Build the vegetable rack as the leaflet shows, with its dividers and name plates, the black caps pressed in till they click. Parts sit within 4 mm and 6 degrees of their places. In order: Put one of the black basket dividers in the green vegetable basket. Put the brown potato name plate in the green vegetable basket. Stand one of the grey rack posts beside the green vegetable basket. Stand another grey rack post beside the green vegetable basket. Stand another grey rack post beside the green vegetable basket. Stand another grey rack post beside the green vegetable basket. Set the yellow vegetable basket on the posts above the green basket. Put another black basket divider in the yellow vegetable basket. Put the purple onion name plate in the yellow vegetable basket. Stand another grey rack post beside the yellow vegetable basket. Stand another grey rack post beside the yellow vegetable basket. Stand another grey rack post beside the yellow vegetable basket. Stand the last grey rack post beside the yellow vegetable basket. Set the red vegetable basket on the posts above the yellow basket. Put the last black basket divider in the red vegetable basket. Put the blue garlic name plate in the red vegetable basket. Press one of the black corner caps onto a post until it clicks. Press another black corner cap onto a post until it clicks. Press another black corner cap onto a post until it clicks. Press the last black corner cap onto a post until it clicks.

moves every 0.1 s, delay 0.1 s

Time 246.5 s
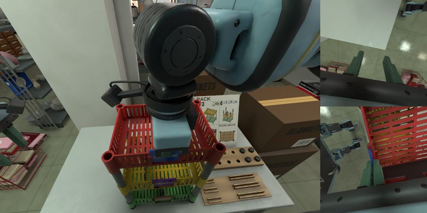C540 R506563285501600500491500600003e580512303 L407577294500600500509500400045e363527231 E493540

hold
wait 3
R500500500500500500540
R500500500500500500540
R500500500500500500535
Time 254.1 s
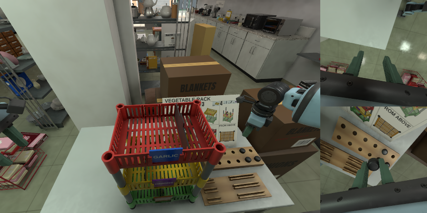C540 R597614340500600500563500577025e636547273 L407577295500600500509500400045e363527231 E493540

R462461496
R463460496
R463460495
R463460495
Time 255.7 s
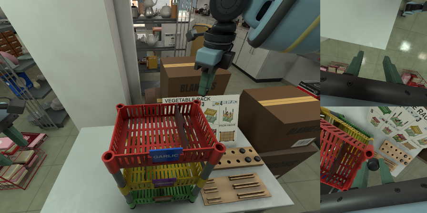C540 R535555332500600500564500577025e602519299 L407577295500600500509500400045e363527231 E493540

R496510499
R500504500
hold
hold
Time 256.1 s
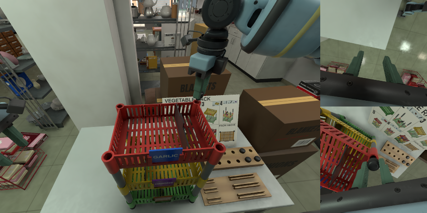C540 R533557332500600500564500576025e601520299 L407577295500600500509500400045e363527231 E493540

hold
R499502500
R499505500500499499500
R499506500
R499505500
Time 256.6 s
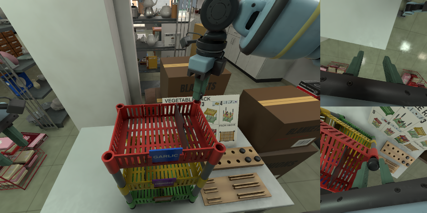C540 R533559332501600500564499577025e601520300 L407577295500600500509500400045e363527231 E493540

R499504500
R500505500
R500505500
R500505500
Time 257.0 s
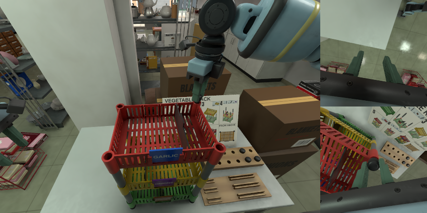C540 R533561332501600500564499577025e601521300 L407577295500600500509500400045e363527231 E493540

R500506500
R500508500
R500509500
R500506501
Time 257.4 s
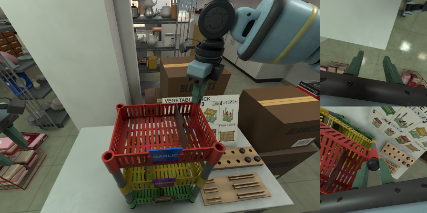C540 R533563332501600500564500577025e601522300 L407577295500600500509500400045e363527232 E493540

R500504500
R500506500
R500508501
R500509501e502500499
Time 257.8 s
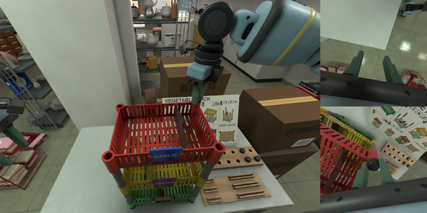C540 R533563332501600501564499577025e602523300 L407577295500600500509500400045e363527232 E493540

R500510501
R500511501
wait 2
R500507500
R500503500
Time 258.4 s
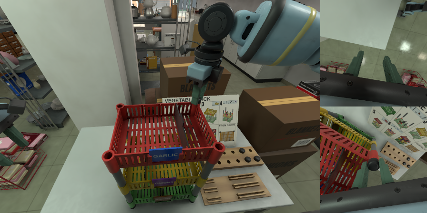C540 R533563332500600500564500577025e602522300 L407577295500600500509500400045e363527232 E493540

R500502501
hold
R500502500
hold
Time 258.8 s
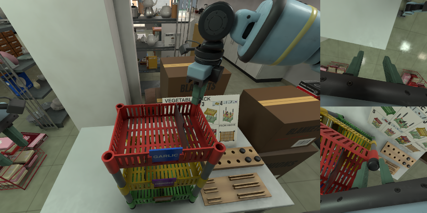C540 R533563332500600500564500577025e602522300 L407577295500600500509500400045e363527232 E493540

hold
R500500500500500500500
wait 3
R500500501500500500520
hold
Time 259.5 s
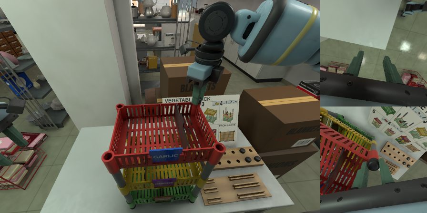C540 R533563332500600500564500577025e602522300 L407577295500600500509500400045e363527231 E493540

hold
hold
hold
R500492499
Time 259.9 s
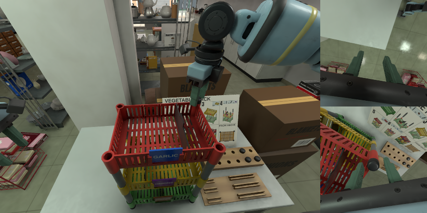C540 R533563332500600500564499577045e602522300 L407577295500600500509500400045e363527231 E493540

R501482499
R506477500
R514480500
R526495500
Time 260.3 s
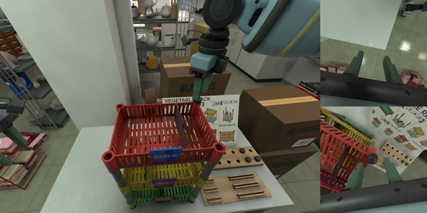C540 R536555332501600500564499577045e603519298 L407577295500600500509500400045e363527231 E493540

R536513500
R541528500e534516484
R540536500
R538539500
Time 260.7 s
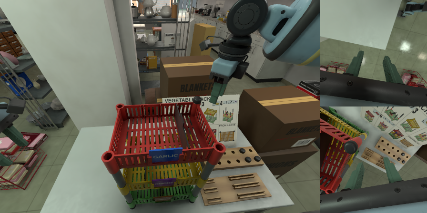C540 R552565332500600500564500577045e616525292 L407577295500600500509500400045e362527231 E493540

R537541499
R537540500
R537540500
R538540500
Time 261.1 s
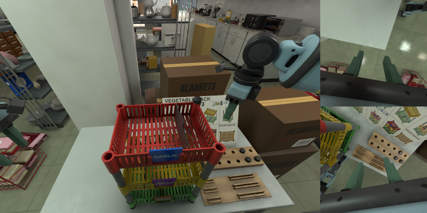C540 R566580332500600500564500577045e625533286 L407577295500600500509500400045e363527231 E493540

R538541499e520515478
R537540499
R537540500
R538540500
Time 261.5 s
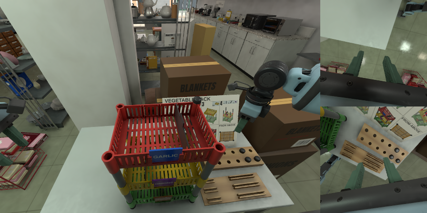C540 R582597332500600500563500577045e634540276 L407577295500600500509500400045e363527231 E493540

R538540500
R538540500
R537540500
R537539500
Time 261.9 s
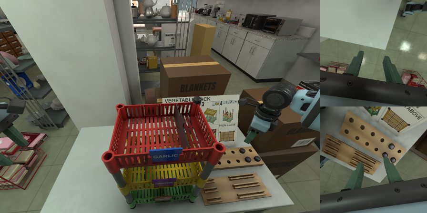C540 R598615332500600500563500577045e639546269 L407577295500600500509500400045e363527231 E493540

R537540500
R538540500
R537540500e501505497
R535540499
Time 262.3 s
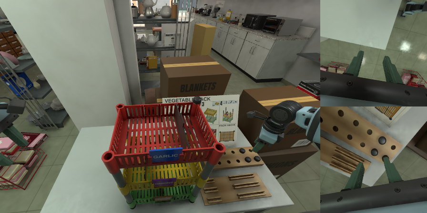C540 R616634331500600499563501577045e641551264 L407577295500600500509500400045e363527231 E493540

R531540500
R523536500
R514526500
R506515500
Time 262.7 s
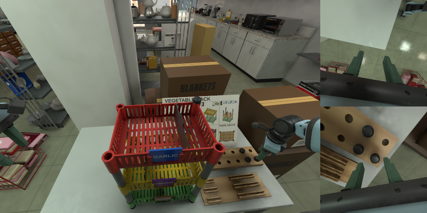C540 R627649331500600499563501577045e640555266 L407577295500600500509500400045e362527231 E493540

hold
hold
hold
R500507500
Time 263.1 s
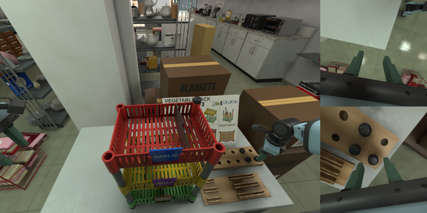C540 R627651331500600500563500577045e640555267 L407577295500600500509500400045e363527232 E493540

R500513499501499500500
R500515499
R500513500
R500508500
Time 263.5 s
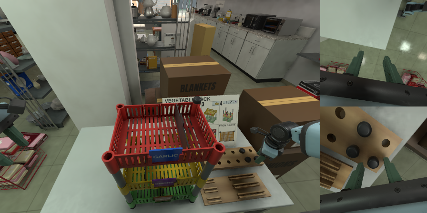C540 R627656331500600500563500578045e639557268 L407577295500600500509500400045e363527232 E493540

hold
R500500500
hold
R500500500500500499460
R500500500500500499460
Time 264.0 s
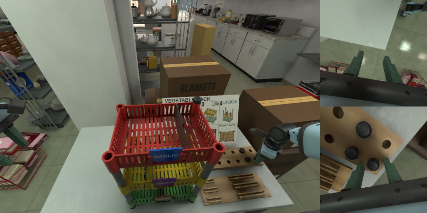C540 R627657331500600501563500578045e638558268 L407577295500600500509500400045e363527232 E493540

R500500500500500500460
R500500500500500500471
hold
hold
R500498500
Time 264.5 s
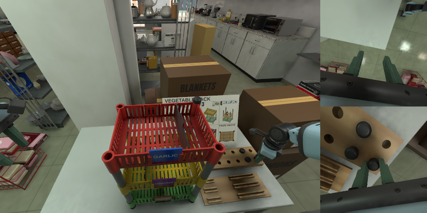C540 R627657331501600501563499578025e638558268 L407577295500600500509500400045e363527232 E493540

R500489500
R498477499
R491464496499502501500
R483455492499505501500
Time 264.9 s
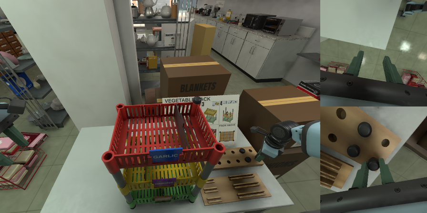C540 R627652331501600501563499578025e640556266 L407577295500600500509500400045e363527231 E493540

R474454488500507500500
R468457485500508500500
R466460484499508500500
R464461484499509500500
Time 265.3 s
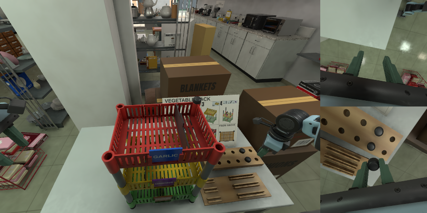C540 R615631325500600501571499571025e644550258 L407577295500600500509500400045e363527232 E493540

R463461484499509500500
R464461484499509501500
R464461483499509501500e500491502
R463461483499509501500e498490506
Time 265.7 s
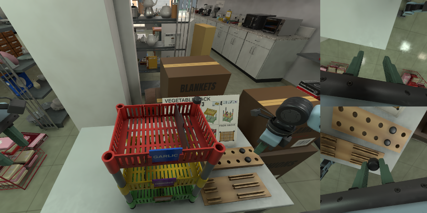C540 R601616319501600500579499562025e645548257 L407577295500600500509500400045e363527232 E493540

R463460484500509500500e496492510
R464461484500509500500e494491514
R464461484499509500500e492489518
R463460484499509501500e489487521
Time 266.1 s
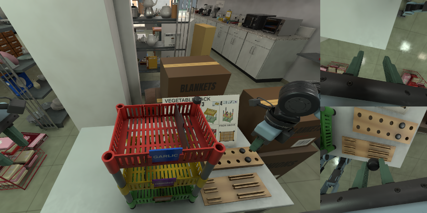C540 R584596311501600501587499549025e642542262 L407577294500600499509499400045e363527231 E493540

R463460484499509501500e488484522
R463461483500509501500
R463461483500509500500
R464461484499509500500
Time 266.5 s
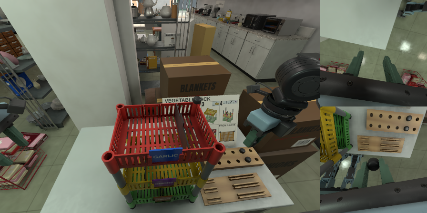C540 R570582305500600500592500538025e638537270 L407577295500600500509500400045e363527231 E493540

R464461484499509501500
R463461484499509501500e474469523
R464464483500509500500
R465469484500509500500
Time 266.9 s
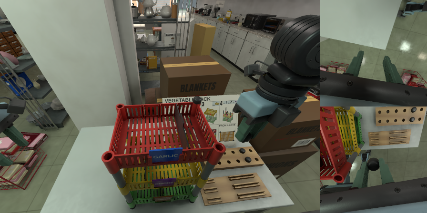C540 R555565298500600500597500525025e628526281 L407577295500600500509500400045e362527231 E493540

R466478484500509501500
R467488485499509501500
R477501490499506500500
R487511495500503500500
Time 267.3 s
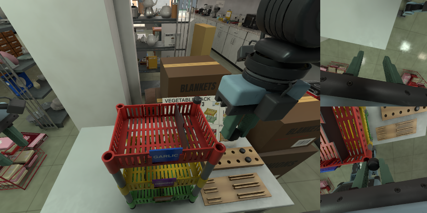C540 R540555291500600500599500512025e616515288 L407577295500600500509500400045e363527231 E493540

R496511498
hold
hold
hold
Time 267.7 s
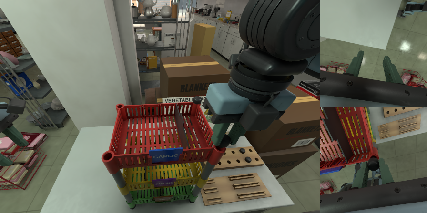C540 R537558289500600500600500509025e613515290 L407577295500600500509500400045e362527231 E493540

hold
R500502501
R500504501
R500505501
R500504501
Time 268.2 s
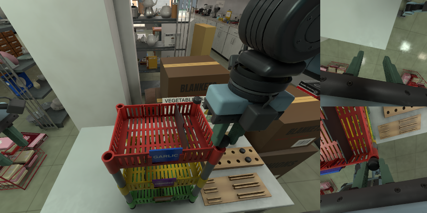C540 R537559290500600500600500509025e613515290 L407577295500600500509500400045e363527231 E493540

R500504500
R500505500
R500505500
R500505500
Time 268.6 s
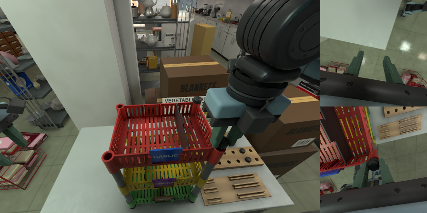C540 R537561290500600500600500509025e613516291 L407577295500600500509500400045e363527231 E493540

R500507500
R500505501
R500504501
R500504500
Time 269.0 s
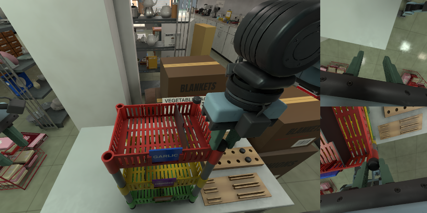C540 R537563290500600500600500509025e613517291 L407577295500600500509500400045e363527231 E493540

R500505500
R500507500
R500508501
R500510501
